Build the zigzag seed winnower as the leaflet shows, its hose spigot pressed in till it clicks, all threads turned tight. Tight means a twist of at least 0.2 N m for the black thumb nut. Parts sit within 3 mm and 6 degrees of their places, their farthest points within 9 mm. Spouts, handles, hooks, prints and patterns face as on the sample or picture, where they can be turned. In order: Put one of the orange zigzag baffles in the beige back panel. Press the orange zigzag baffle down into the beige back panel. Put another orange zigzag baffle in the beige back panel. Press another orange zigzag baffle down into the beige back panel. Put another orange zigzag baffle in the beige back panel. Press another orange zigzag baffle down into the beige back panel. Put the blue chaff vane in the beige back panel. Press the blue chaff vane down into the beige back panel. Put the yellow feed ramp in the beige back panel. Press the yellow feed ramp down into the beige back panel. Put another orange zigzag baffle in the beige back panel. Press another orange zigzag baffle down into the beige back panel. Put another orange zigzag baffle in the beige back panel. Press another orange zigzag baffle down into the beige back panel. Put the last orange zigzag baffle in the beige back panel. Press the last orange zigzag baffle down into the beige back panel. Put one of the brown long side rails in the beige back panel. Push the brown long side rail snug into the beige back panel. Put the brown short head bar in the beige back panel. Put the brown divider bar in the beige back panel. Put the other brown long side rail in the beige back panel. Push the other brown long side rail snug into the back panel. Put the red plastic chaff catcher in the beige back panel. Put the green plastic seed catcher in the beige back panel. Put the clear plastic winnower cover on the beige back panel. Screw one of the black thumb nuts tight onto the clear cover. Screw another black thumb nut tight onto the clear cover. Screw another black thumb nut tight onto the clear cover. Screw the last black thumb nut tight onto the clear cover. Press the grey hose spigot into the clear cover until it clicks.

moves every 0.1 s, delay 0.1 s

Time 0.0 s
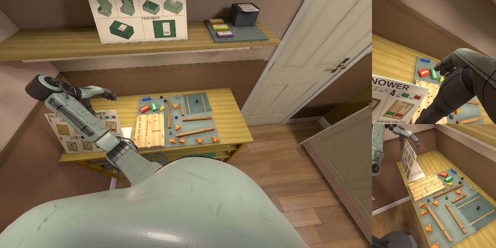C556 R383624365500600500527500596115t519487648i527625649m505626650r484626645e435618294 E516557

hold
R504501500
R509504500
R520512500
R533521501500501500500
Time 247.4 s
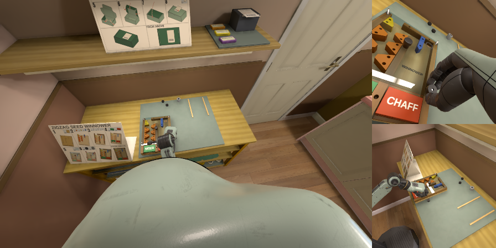C556 R470694350501600502519498598017t519538648i530574650m509575650r487552567e495660239 E480557

R500501501499529500500
R500500500500518500500
hold
Rt502509498m499495498
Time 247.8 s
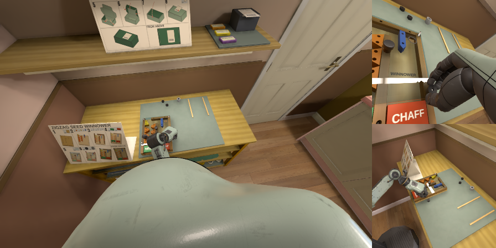C556 R470694350501600502545498589017t519538648i530573650m509575650r487552567e494660244 E480557

Rt502507499i500497499m499496499
Rt501506499m500497499
R501500501499500501500t500502500i500499500m500499500
R503500499t500500499i499500500m501500500
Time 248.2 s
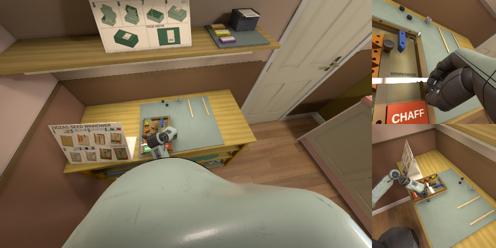C556 R470694350501600501545499589018t519537649i531573650m508575650r487552567e494660244 E480557

R512500490499498501500t500500499i499501500m500501500
R519500486499495500500t499500500i500501500m500501500
R517500498500494500500t499498500i499498499m500502500
R505500514500494500500t500496500i499499499m500504500
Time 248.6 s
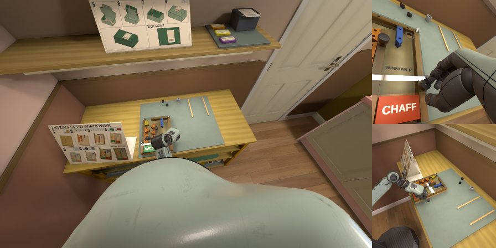C556 R476694347500600500540500592021t519536648i531576650m508576650r487552567e495660240 E480557

R480500521500495500500t500496500i500504500m500504500r500499502
R462500517500495500500r500497507
R466500501501494500500t505500500m500502500r500497507
R484500487501494500500t506505500m500501500r500499506
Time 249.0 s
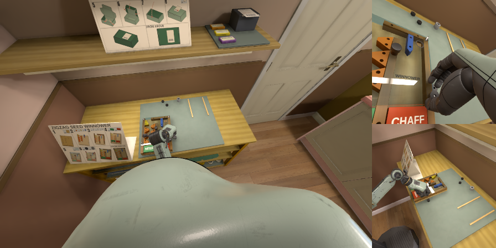C556 R465694352501600500532500595030t518531649i531580650m508580650r487549573e493660246 E480557

R507500483500495501500t502501500r500499504
R524499487500495501500r500499504
R531500491500495500500t499500500
R529501495500495500500m499495499r500500502
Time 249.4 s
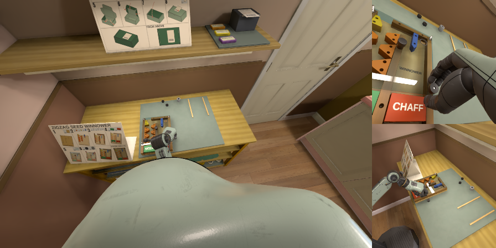C556 R472694347500600501524499597032t520532649i532583651m509582650r487548578e496660238 E480557

R518501507499495500500i499497499
R501500517500495500500i499497499m500499500
R476500518500495499500m500501500
R460501509500494499500r500500501
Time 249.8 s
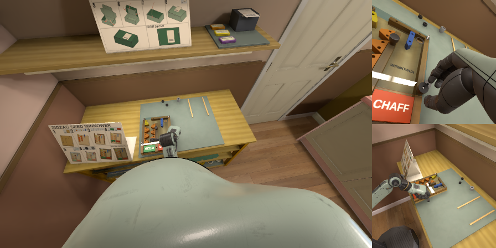C556 R472694352500600500516500599031t516530649i530580650m508580650r487548579e494660242 E480557

R468499493500494500500
R487499483500495501500t504505500
R511500485500495501500t501501500
R527500493500495501500
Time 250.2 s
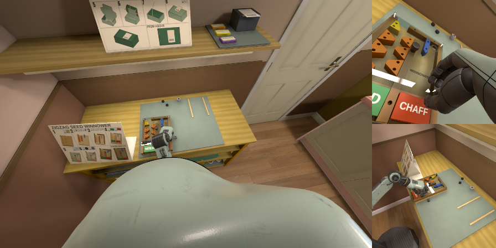C556 R466694348500600500507500600031t520532649i530580650m509583650r487548580e496660240 E480557

R533501498500495500500
R529501501500495500500m499495499
R516501510500495499500
R498500517500495500500m500499500
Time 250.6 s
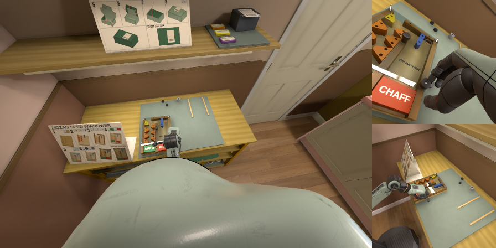C556 R476694350500600500499500600030t520532649i530581650m508580650r487548580e495660237 E480557

R474500512500495500500
R460500500500495499500m500501500
R470500487500495500500
R491500481500495500500t504505499
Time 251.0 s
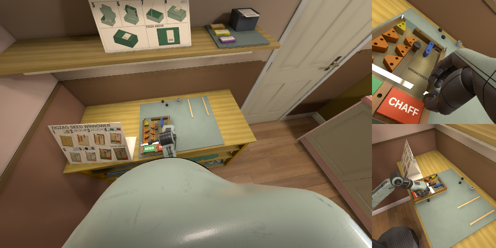C556 R464694350501600500491500600031t519531649i530580650m508581650r487548580e495660241 E480557

R512500487500494501500t501501500
R527499499500494501500
R533501505500495500500m500497499
R529501508500495500500m500495498
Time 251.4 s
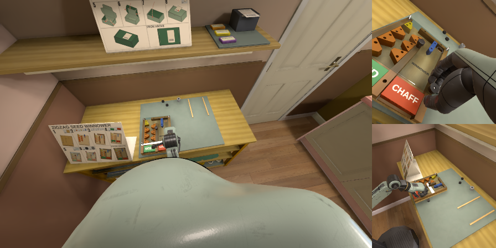C556 R472694348500600501482499598032t520532649i531584650m508582650r487548580e495660237 E480557

R514501513500495500500m500498500
R494500516500495500500
R472500506500495499500
R461500492500495499500
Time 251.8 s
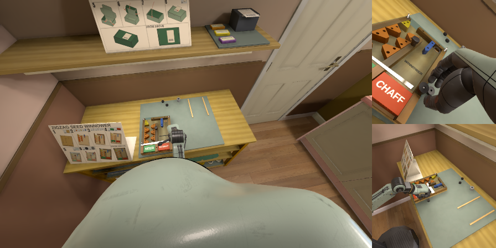C556 R471694353500600500474500597031t517530649i530580650m508580650r487548580e494660242 E480557

R473499481500495500500
R495499479500495501500t503505499m500501500
R515500490500495501500t501501500
R527500505500495501500
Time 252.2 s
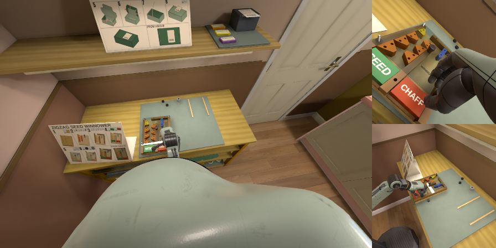C556 R467694346500600501466499594031t520532649i530580650m509584651r487548580e495660238 E480557

R531501512500495500500m500497499
R527501513500495500500m500494498
R511501516499495499500m500498500
R491500515499495499500
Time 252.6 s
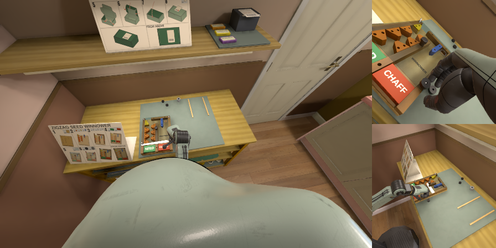C556 R476694352499600500459500591030t520531649i530581650m508580650r487548580e493660244 E480557

R470499501500495500500m500501500
R463500484501495500500
R478500475501494500500
R500500478500494500500t503505499
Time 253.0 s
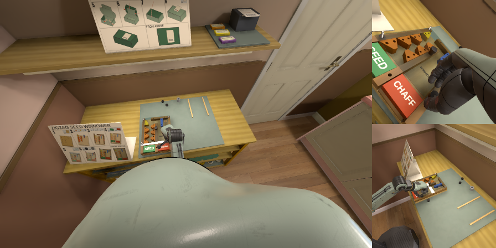C556 R465694348501600500451500587031t519530649i530580650m508581650r487548580e494660241 E480557

R517500494500495501500
R525500511500495501500
R528501518499495500500t499500500m499497499
R524501519499495500500m499494499
